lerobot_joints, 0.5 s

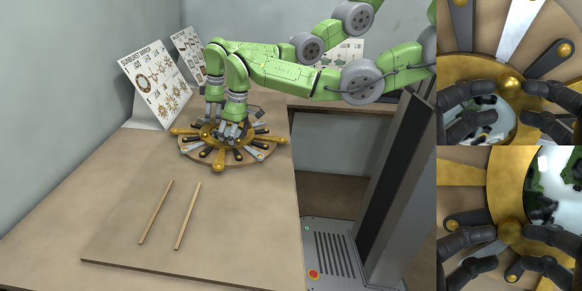R joints -18 26 20 50 142 113 63, 600 -27 858, 7 1 -100, -15 99 0, 25, tips 18 -21 131, 18 21 131, -18 20 130, -18 -20 130. L joints -12 -12 58 54 39 -117 -60, 506 107 858, 6 -2 -100, 36 93 0, 26, tips 19 21 131, 18 -21 131, -18 -20 130, -18 19 130. Torso joints 768. Base. Camera 420 865 1304, 15 -84 -52, -98 -17 0
{"right_j1.pos": -18.5, "right_j2.pos": 26.2, "right_j3.pos": 19.8, "right_j4.pos": 50.1, "right_j5.pos": 142.5, "right_j6.pos": 112.6, "right_j7.pos": 62.9, "right_grip.pos": 20, "right_thumb_x.pos": 18.2, "right_thumb_y.pos": -20.6, "right_thumb_z.pos": 130.9, "right_index_x.pos": 18.4, "right_index_y.pos": 20.9, "right_index_z.pos": 130.8, "right_middle_x.pos": -18.4, "right_middle_y.pos": 19.5, "right_middle_z.pos": 130.1, "right_ring_x.pos": -18.4, "right_ring_y.pos": -19.9, "right_ring_z.pos": 130.2, "left_j1.pos": -11.9, "left_j2.pos": -12.4, "left_j3.pos": 57.8, "left_j4.pos": 53.6, "left_j5.pos": 39.4, "left_j6.pos": -116.7, "left_j7.pos": -60.0, "left_grip.pos": 20, "left_thumb_x.pos": 18.5, "left_thumb_y.pos": 20.7, "left_thumb_z.pos": 131.2, "left_index_x.pos": 18.4, "left_index_y.pos": -20.9, "left_index_z.pos": 130.9, "left_middle_x.pos": -18.4, "left_middle_y.pos": -19.6, "left_middle_z.pos": 130.4, "left_ring_x.pos": -18.4, "left_ring_y.pos": 19.2, "left_ring_z.pos": 130.4, "t1.pos": 768.3, "forward.pos": 0.0, "left.pos": 0.0, "turn_left.pos": 0.0}

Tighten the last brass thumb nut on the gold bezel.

{"right_j1.pos": -18.5, "right_j2.pos": 24.7, "right_j3.pos": 23.1, "right_j4.pos": 48.1, "right_j5.pos": 145.8, "right_j6.pos": 114.5, "right_j7.pos": -5.1, "right_grip.pos": 20, "right_thumb_x.pos": 18.4, "right_thumb_y.pos": -20.7, "right_thumb_z.pos": 131.4, "right_index_x.pos": 18.4, "right_index_y.pos": 20.8, "right_index_z.pos": 130.4, "right_middle_x.pos": -18.4, "right_middle_y.pos": 19.8, "right_middle_z.pos": 130.2, "right_ring_x.pos": -18.4, "right_ring_y.pos": -20.5, "right_ring_z.pos": 130.4, "left_j1.pos": -11.8, "left_j2.pos": -15.4, "left_j3.pos": 66.1, "left_j4.pos": 45.3, "left_j5.pos": 34.6, "left_j6.pos": -115.0, "left_j7.pos": 4.5, "left_grip.pos": 20, "left_thumb_x.pos": 18.5, "left_thumb_y.pos": 19.9, "left_thumb_z.pos": 130.2, "left_index_x.pos": 18.4, "left_index_y.pos": -21.1, "left_index_z.pos": 131.0, "left_middle_x.pos": -18.4, "left_middle_y.pos": -20.3, "left_middle_z.pos": 130.6, "left_ring_x.pos": -18.4, "left_ring_y.pos": 20.3, "left_ring_z.pos": 130.4, "t1.pos": 767.5, "forward.pos": -0.1, "left.pos": -0.1, "turn_left.pos": 0.0}
